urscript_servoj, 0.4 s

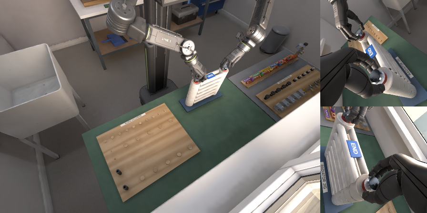R joints 81 44 -112 108 44 -37 50, 493 -106 1030, -2 -1 -100, 79 61 -2, 31, tips 12 17 104, 20 61 105, 4 61 106, -9 36 47, -18 35 43. L joints 82 37 -111 86 120 -40 -61, 505 95 1031, 0 2 -100, 0 100 2, 31, tips 13 -19 104, 20 -62 105, 6 -62 106, -9 -36 47, -19 -35 42. Torso joints 928. Base. Camera 885 -584 1642, -46 29 -84, 51 86 2
servoj([1.4149, 0.7741, -1.9623, 1.8878, 0.7686, -0.6526, 0.8780]) # right
rq_move(157) # right
set_thumb([0.012, 0.017, 0.104]) # right
set_index([0.020, 0.061, 0.105]) # right
set_middle([0.004, 0.061, 0.106]) # right
set_ring([-0.009, 0.036, 0.047]) # right
set_little([-0.018, 0.035, 0.043]) # right
servoj([1.4354, 0.6450, -1.9397, 1.4979, 2.0865, -0.6947, -1.0618]) # left
rq_move(158) # left
set_thumb([0.013, -0.019, 0.104]) # left
set_index([0.020, -0.062, 0.105]) # left
set_middle([0.006, -0.062, 0.106]) # left
set_ring([-0.009, -0.036, 0.047]) # left
set_little([-0.019, -0.035, 0.042]) # left
set_torso([0.928])
set_base([0.000, 0.000, 0.0000])

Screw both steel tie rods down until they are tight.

servoj([1.5987, 0.7070, -2.1905, 1.7273, 1.6823, -0.3479, -0.2718]) # right
rq_move(148) # right
set_thumb([0.012, 0.016, 0.104]) # right
set_index([0.019, 0.062, 0.105]) # right
set_middle([0.004, 0.062, 0.105]) # right
set_ring([-0.009, 0.035, 0.052]) # right
set_little([-0.018, 0.034, 0.047]) # right
servoj([1.7421, 0.5542, -2.4203, 1.7203, 1.5689, -0.1620, 0.0658]) # left
rq_move(152) # left
set_thumb([0.013, -0.017, 0.104]) # left
set_index([0.020, -0.061, 0.105]) # left
set_middle([0.006, -0.063, 0.106]) # left
set_ring([-0.009, -0.034, 0.052]) # left
set_little([-0.018, -0.032, 0.046]) # left
set_base([0.000, 0.000, 0.0003])
